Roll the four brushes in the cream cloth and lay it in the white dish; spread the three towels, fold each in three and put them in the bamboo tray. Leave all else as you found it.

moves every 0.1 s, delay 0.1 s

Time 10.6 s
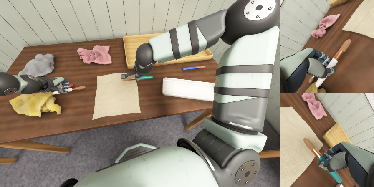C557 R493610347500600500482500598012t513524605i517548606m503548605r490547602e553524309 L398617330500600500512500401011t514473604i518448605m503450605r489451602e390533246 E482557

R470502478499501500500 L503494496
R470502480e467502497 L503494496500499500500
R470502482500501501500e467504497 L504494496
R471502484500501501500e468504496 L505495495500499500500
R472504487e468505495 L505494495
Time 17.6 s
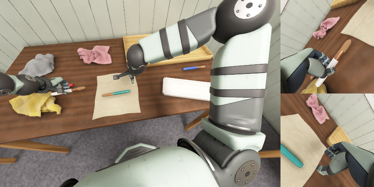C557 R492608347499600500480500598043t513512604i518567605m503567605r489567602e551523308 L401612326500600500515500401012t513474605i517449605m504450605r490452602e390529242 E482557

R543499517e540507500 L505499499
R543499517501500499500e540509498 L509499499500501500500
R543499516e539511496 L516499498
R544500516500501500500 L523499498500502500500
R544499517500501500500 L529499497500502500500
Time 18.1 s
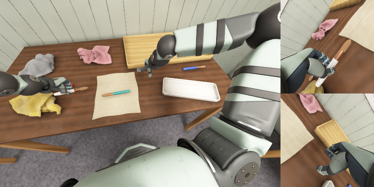C557 R514608357500600500481500598043t513512604i518567605m503567605r489567602e574528306 L407612326500600500513500401012t513474605i517449605m504450605r490452602e392528243 E482557

R544500517 L531499497500502500500
R544499517 L531499497500503500500
R545500516 L531500497500503500500
R544499516500501500500 L531500497500503500500
R544500516e526519490 L530499497500503499500
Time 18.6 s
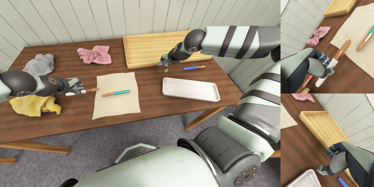C557 R535608365500600499481500598043t513512604i518567605m503567605r489567602e588534302 L422612325500600500509500400012t513474605i517449605m504450605r490452602e397525248 E482557

R544500516 L529499497
R544500515 L529499498500502500500
R542499515501501499500 L529499497500503500500
R542500515 L529500497500503500500
R540500515 L528500497
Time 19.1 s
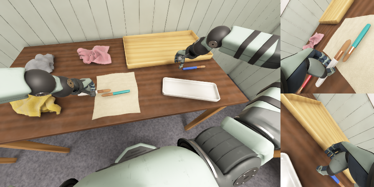C557 R557608374500600500482500598043t513512604i518567605m503567605r489567602e600543296 L437611324500600500504500400012t513474605i517449605m504450605r490452602e405521254 E482557

R540500514 L528501497500502500500
R539500513 L529504497
R538500513 L528508497
R536503513 L527512497e520504520
R534508512 L526513497
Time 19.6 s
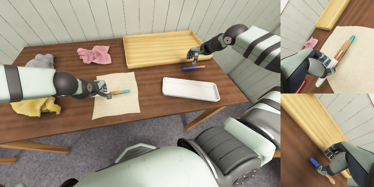C557 R578609382500600500482500598043t513512604i518567605m503567605r489567602e604547293 L452614323500600500502500400012t513474605i517449605m504450605r490452602e415519261 E482557

R529515510 L523513498
R524520507 L519511498i500507498r500503498
R516516504 L513508498
R509509502 L507504498
L503501498
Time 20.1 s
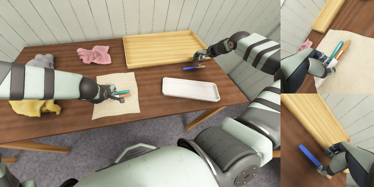C557 R591617386500600500483500598043t513512604i518567605m503567605r489567602e603551295 L462620322500600500502500400012t513474605i518449605m504450605r490452601e425521269 E482557

Lr500501499
hold
R500499499
hold
hold
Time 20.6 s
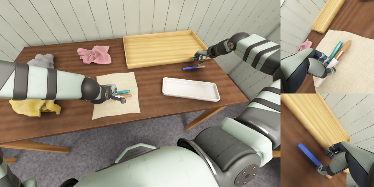C557 R592618387500600500483500598043t513512604i518567605m503567605r489567602e604551296 L463620322500600500502500400012t513474605i518449605m504450605r490452601e426521270 E482557

R498498498 L498500499
R497498498
L498499498
hold
L499499499
hold
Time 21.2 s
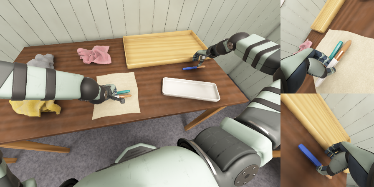C557 R591618387500600500483500598043t513512604i518567605m503567605r489567602e604551296 L462620322500600500502500400012t513474605i518449605m504450605r490452601e425521269 E482557

R500500498 L500501499
R499503498 L500502499
R499507498 L499503499500499500500t499486496r500501500
R499511498 L499505500
R499513498 L499507500501499500500
R499514498500499500500 L499508500501498499500
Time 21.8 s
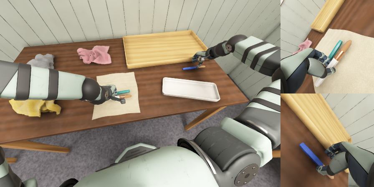C557 R591621387500600500483500598043t513512604i518567605m503567605r489567602e604553296 L462622323500600500503500400012t513474605i518449605m504450605r489451602e426522271 E482557

R499511498 L499506499
R499507498 L499503500
R499502498 L499501499
R499500498
hold
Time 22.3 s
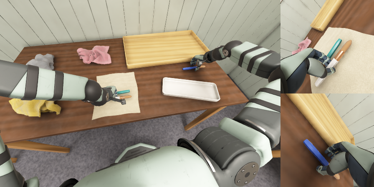C557 R591626386500600500482500598043t513512604i518567605m503567605r489567602e604554297 L462625323501600500505500400012t513474605i518449605m504450605r489451602e426524272 E482557

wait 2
R499499499 L500500499
R499500499 L500501499
R500501499 L499502499
R500501499 L499503499
R499501498 L499503499
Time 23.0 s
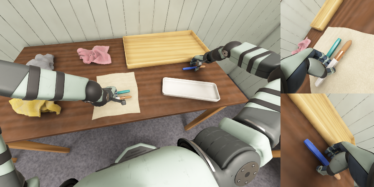C557 R591627386500600500482500598043t513512604i518567605m503567605r489567602e604555297 L462626323501600500505500400012t513474605i518449605m504450605r489451602e427524273 E482557

R499501498 L500502499
R500501498 L500502499
R500501499 L499502499
R500501499 L499502499
R499498499 L499499499t501484495r500501500
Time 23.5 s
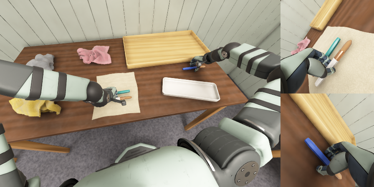C557 R591628386500600500482500598043t513512604i518567605m503567605r489567602e604555297 L462627323501600501505501400012t513474605i518449605m504450605r489451602e427525274 E482557

hold
hold
hold
hold
hold
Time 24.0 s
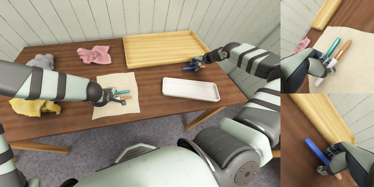C557 R591628386500600500482500598043t513512604i518567605m503567605r489567602e604555297 L462627323501600500505500400011t513474605i518449605m504450605r489451602e427525274 E482557

Rt500503500i500497500m500497500r500497500 L500499498t501486496
Rt500505500i500495500m500495500r500495500 Lt500492497i499503499m500500499r500498500
Rt500505500i500495500r500495500 Lt499501499i500497500m500495500r500495500
Rt500504500i500495500m500495500r500494500 L499499498t499505500i500494500m500493500r500495500
Rt500504500i500495500m500495500r500494500 Lt499506500i500495500m499494500r500493500
Rt500504500i500495500m500495500r500494500
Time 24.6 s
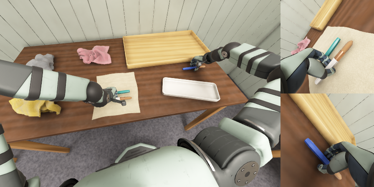C557 R591628386500600500482500598032t513517604i518561605m503561605r489561603e604555297 L462627323500600500505500400019t513476604i518444605m504444605r489446602e427525274 E482557

Rt500504500i500495500m500495500r500494500 Lt500502500i500499500m500499500r500497500
Rt500504500i500495500m500495500r500494500
Rt500504500i500495500m500495500r500494500
Rt500504500i500495500m500495500r500494500
Rt500504500i500495500m500495500r500494499
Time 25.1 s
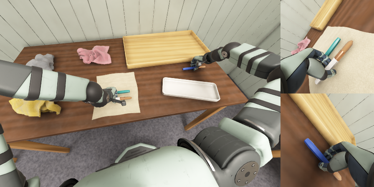C557 R591628386500600500482500598018t513522604i518553605m503553605r489551603e604555297 L462627323501600500505500400024t512479604i518442605m504442605r489442602e427525274 E482557

Rt500504500i500495500m500495500r500494499
Rt499500500i500498500m500495500r501499500
Ri500501500m500495500
Rt500507498i500497499m500500499r501499499
Rt501513497i500494498m501499499r500498499
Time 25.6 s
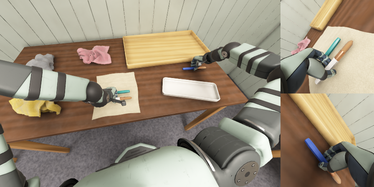C557 R591628386500600500482500598014t513523605i518550605m503548606r490547602e604555297 L462627323501600500505500400024t512479604i518442605m504442605r489442602e427525274 E482557

Rt501518495i500491497m501497498
hold
R499497499t501515495i499491497m500496498r500498499 L500499499
R499493499 L500495499
R500486498 L500490499
R500477498 L499482499
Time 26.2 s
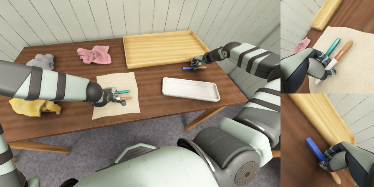C557 R591627386500600500482500598012t514525604i518550606m503549605r489547602e604555297 L462626323500600500505500400024t512479604i518442605m504442605r489442602e427525273 E482557

R498470498 L498476499
R494470496 L494475500
R491475494 L491479501
R493486495 L493488500
hold
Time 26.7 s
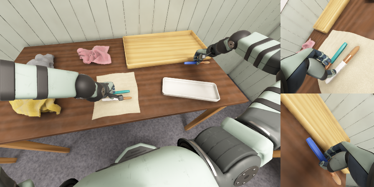C557 R589615385500600500482500598012t514525604i518550606m503549605r489547602e604550295 L460615323501600500505500400024t512479604i518442605m504442605r489442602e424519266 E482557

hold
hold
R483492491t499514496i500490497 L485493502t500502500i500498500m500498500r500498500
R466485483 L470487504t500505500i500495500m500495500r500495500
R454483478 L459485505500500500500t500508500i500491500m500491500r500491500
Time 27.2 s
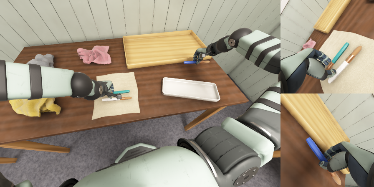C557 R586613384500600500482501598012t514525604i518550606m503549605r489547602e604549293 L457614323500600500505500400025t512480604i518442605m504442605r489442602e421518264 E482557

R452488476 L456487506t500507500
R453493477 L456491508
R455496479e493492504 L457494508
R459498480 L460497508500499501500
R460499480 L462498508500498501500
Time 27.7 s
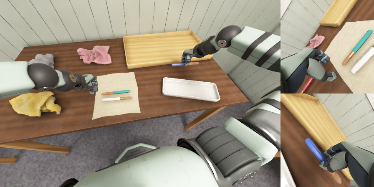C557 R562608373500600500482500598012t513524605i518549606m503549605r489547602e603544292 L436608328501600500505500400041t512488604i518433605m504433605r489433602e406520254 E482557

R460499480 L463499508500497500500e483511495
R459499481 L461500509500497500500
R460500481 L460500510500497501500
R460500480 L460500511501497501500
R460500480 L461500512501497500500
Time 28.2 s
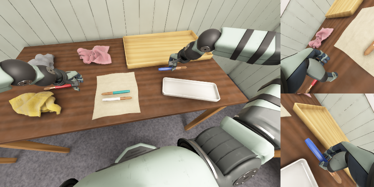C557 R542608363501600500482500598012t513524605i518549606m503549605r489547602e595536297 L416608333500600499509499400042t512488604i518433605m504433605r489433602e399525251 E482557

R460500480 L461500512500497500500
R460500480500499501500 L461500511500497500500
R460500480e466487512 L462500510500497501500
R460500480t501516495e462487511 L464500509500497501500
R460501481500500500500e458488511 L466501508500497500500
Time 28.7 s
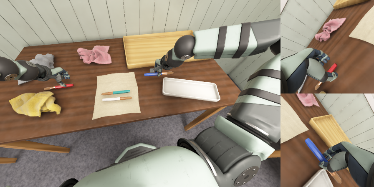C557 R521608353500600500481500598012t513524605i518549606m503549605r489547602e579527302 L396608339500600500514500401042t512488604i518433605m504433605r489433602e395530251 E482557

R460501481e457489508 L468501507501497500500
R460501481e456491506 L470501505500497501500
R461501481e456493504 L473502502500497501500
R461501481e456495502 L477504501
R461501482 L481513499
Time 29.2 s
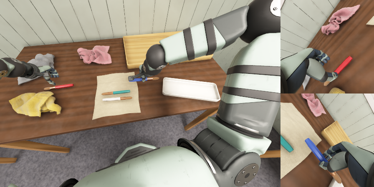C557 R500609343500600500481500598012t513525605i518549606m503549605r489547602e557521305 L379609343500600499520499402042t512488604i518433605m504433605r489433602e393534254 E482557

R462502483 L486521498500499500500
R462502483 L491519499
R462504483 L495512499
R463508484 L499505499
R465512484
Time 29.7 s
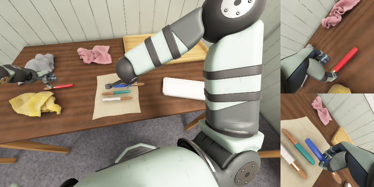C557 R479610335500600500481500598012t513525605i518549606m503549605r489547602e535520303 L372617343500600499521499402042t512488604i518433605m504433605r489433602e391540255 E482557

R468514486
R472514488
R480510492e478513500
R489506495
R497502497
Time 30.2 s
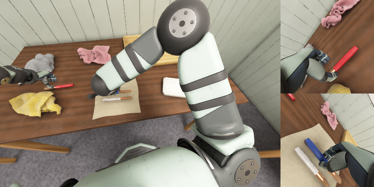C557 R463617328500600500481500598012t513525605i518549606m503549605r489547602e517526301 L372618343500600499521500402042t512488604i518433605m504433605r489433602e391540256 E482557

R500500499
hold
hold
Ri499490496
hold
R502499499 L502499499
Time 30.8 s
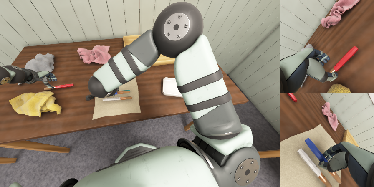C557 R462618328500600500481500598012t513525605i518549606m503549605r489547602e516526301 L372618343500600499521500402042t512488604i518433605m504433605r489433602e391540256 E482557

R503499500 L503498499
hold
hold
hold
R501501499500499500500 L501501499
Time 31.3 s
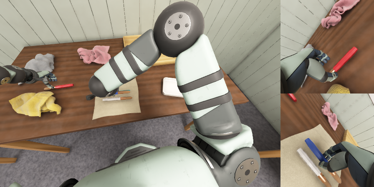C557 R462618328500600500481500598012t513524605i518549605m503549605r489547602e516526301 L372618343500600499521500402042t512488604i518433605m504433605r489433602e391540256 E482557

R501502500 L501504499
R502504501500499500500 L502508499
R502506502500499500500 L502510499
R503507502500498500500 L502512500500501500500
R502506502500498500500 L502511500
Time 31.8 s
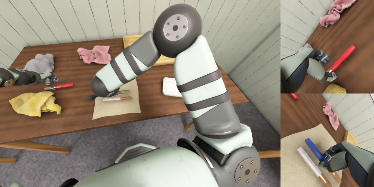C557 R462620329500600500479500598012t513524605i518549605m503549605r489547602e516527302 L373622343500600499521499402042t512488604i518433605m504433605r489433602e390541256 E482557

R502504501 L502508499
R502503500500499500500 L502504499
L501502499
hold
R501499500
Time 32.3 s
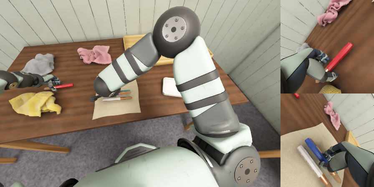C557 R463622329500600500477500597012t513524605i518549605m503549605r489547602e517528303 L373625343500600499520499402042t512488604i518433605m504433605r489433602e390543257 E482557

hold
hold
R501501499 L501500499
R501502499
R501503499 L501501499
R501504499 L501501499
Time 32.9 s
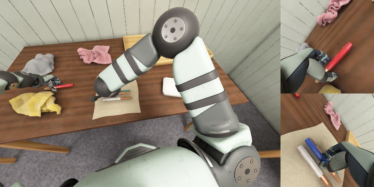C557 R463623329500600500477500597012t513524605i518549605m503549605r489547602e516529304 L373626343500600499520499402042t512488604i518433605m504433605r489433602e390544257 E482557

R501504499 L502501499
R501504500 L502501499
R501503500 L501501500
R501499499 L501499499
hold
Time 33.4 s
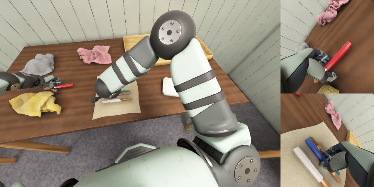C557 R463625330500600500477500597012t513524605i518549605m503548605r489547602e515530304 L373627343500600499520499402042t512488604i518433605m504433605r489433602e390544258 E482557

Rt502515495r501498500 L501498499
hold
hold
hold
Rt501515496 Lt501499500
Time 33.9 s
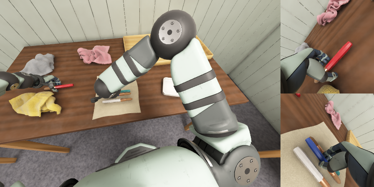C557 R463625329500600500477500597012t514524604i518549605m503548605r490547602e516530304 L373627343500600499520499402042t512488604i518433605m504433605r489433602e390544258 E482557

R502499499t500507498i499495498m500498499r500499500 Lt501495500i500504500m500503500r500504500
R502499498t500499500i500501500m500501500r500501500 Lt500494500i500505500m500505500r500505500
Li500505500r500505500
Rm500501500r500501500 Lt500496500i500505500m500505500r500505500
R501499499t500499500i500501500m500501500r500501500 Lt500496500i500505500m500504500r500505500
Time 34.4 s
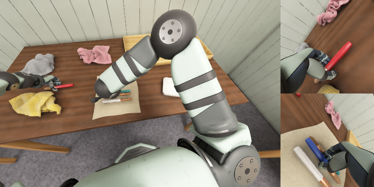C557 R463625329500600500477500597015t514522605i518551606m503549605r490548602e516530304 L373627343500600499520499402031t512482604i518438605m504438605r489438602e390544258 E482557

R501498499i500502500m500502500r500502500 Li500505500m500504500r500505500
R501495499t500496500i500505500m500505500r500506500 Lt500496500i500505500m500504500r500505500
R502492499t500497500i500506500m500506500r500508500 Lt500496500i500505500m500504500r500505500
R502490499t499499500m500505500r500507500 Lt500496500i500505500m500504500r500505500
R501490499t499502500 Lt500496500i500505500m500504500r500505500
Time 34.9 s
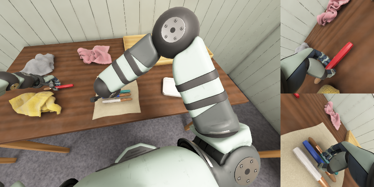C557 R463622329500600500477500597024t513519605i518557606m503556605r490556602e517528303 L373627343500600499520499402018t513476604i518447605m504445605r489446602e390544258 E482557

R501490500 Lt500496500i500505500m500504500r500505500
R501490500 Lt500501500i500501500m500504500r500506500
R501490499 Lm500505500r500500499
R501490499 Lm500505500
Lm500503500
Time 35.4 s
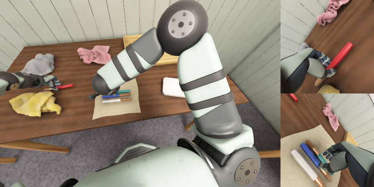C557 R463617329500600500477500597023t513521605i518558606m503557605r490557603e518526302 L373627343500600499520499402016t513478605i518449606m504450605r489450602e390544258 E482557

Lt500492498i500504499m500500499
Lt501486497i500507498m500501499
Lt501483495i499509497m500503498r501501500
R502499499t500499500m500501500r499501500 Lm500505498
R504498500t500495500i499504500m500505500r499505500 L501494500
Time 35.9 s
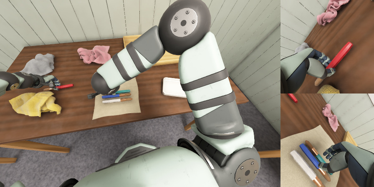C557 R463617329500600500477500597023t513522605i518558606m503557605r490557603e519525302 L373627343500600499520499402013t513475604i517450605m503450605r490449602e390544258 E482557

R507496501t500493500i499507500m500507500r500507500 L501487500t501486496i500510497r500501500
R512493503500501501500 L501477500
R518491504 L503471499
R523489505500502500500 L510470497
R526489505500502500500 L519473495
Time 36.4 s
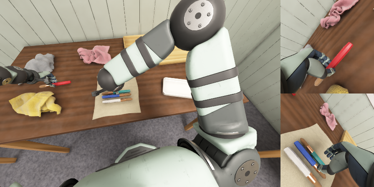C557 R468614330500600500478500598036t513515605i517564606m503564605r490564603e524523302 L373617343500600500520500402012t513475604i518450606m503450605r490449602e391540256 E482557

R526489504500502500500 L532478492
R527489504500502500500 L544482490
R527489504500502500500 L551487489
R527490503500502500500 L550491489500501500500
R527491503500502500500 L548496489500502500500
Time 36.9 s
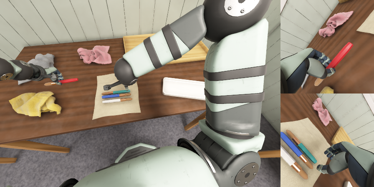C557 R482608333500600500482500598037t513515605i517564606m503564605r490564603e536518302 L393608338500600500520500402012t513475604i518450606m503450605r490449602e395530251 E482557

R527492503500502500500e526498501 L545498490500503500500e508493501
R527492503500502500500e527500501 L545499490500503499500
R526493502 L544500490500503499500
R527494501499501499500 L546500489500503500500
R528494500498500499500 L546500490500503500500
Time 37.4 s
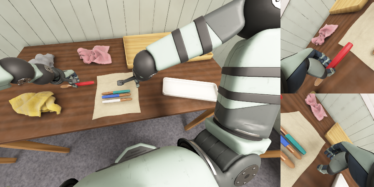C557 R495604335500600500485500599037t513515605i517564606m503564605r490564603e550516301 L416608333500600500515500401012t513475604i518450606m503450605r490449602e400524251 E482557

R529494500498500500500 L546500491500503499500
R528494498498500500500 L545500492500504499500
R528495497498500499500 L544501494500504500500
R527495497498500499500 L543501495500503500500
R528495496498500500500 L544503498500502500500
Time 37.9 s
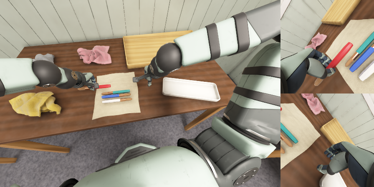C557 R510602334501600496485504599037t513515605i517564606m503564605r490564603e566517298 L439608330500600500509500400012t513475604i518450606m503450605r490449602e410519257 E482557

R528496495498500500500 L542504500500502500500
R526497495498500499500 L538508502
R522498495498500499500 L532512502
R515498496 L521511502
R508498497499500500500e511507499 L512506501501500499500
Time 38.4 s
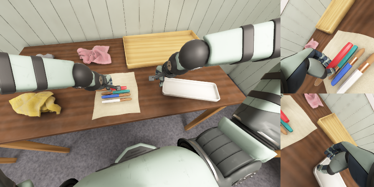C557 R523600332501600492485508599037t513515605i517564606m503564605r490564603e581520293 L458613331499600500507500400012t513475604i518450606m503450605r490449602e425519266 E482557

R503499498 L505502500
hold
hold
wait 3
R498499498 L498499498
L497499498
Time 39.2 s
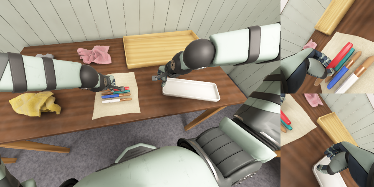C557 R524600332501600491485509598037t513515605i517564606m503564605r490564603e585522293 L461614331500600501507501400012t513475604i518450606m503450605r490449602e427520268 E482557

R498499498
hold
hold
L501504500
L501508500500499500500
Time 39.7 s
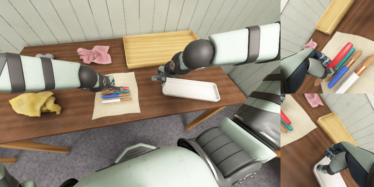C557 R524600332501600491485509598037t513515605i517564606m503564605r490564603e584522293 L460614331500600501507501400012t513475604i518450606m503450605r490449602e427520269 E482557

L501510501
L501509501500498500500
L501510500
L501509500
L500505500500499500500t501486496m500506497r500502499
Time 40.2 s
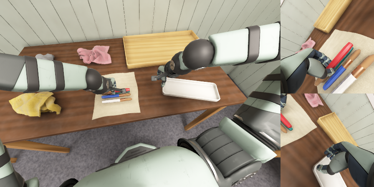C557 R524600332501600491485509598037t513515605i517564606m503564605r490564603e584522293 L461619332500600500509500400012t513475604i518450606m503450605r490449602e429522272 E482557

hold
hold
hold
L500500499
L500501499m501505498r500500501
L500502499
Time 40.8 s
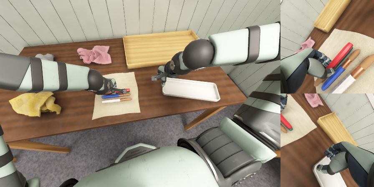C557 R524600332501600491485509598037t513515605i517564606m503564605r490564603e584522293 L461620332500600500510500401012t513476605i518450606m503450605r490450601e430523273 E482557

L499502499
L499502499r500502499
hold
L500501498
L500502498
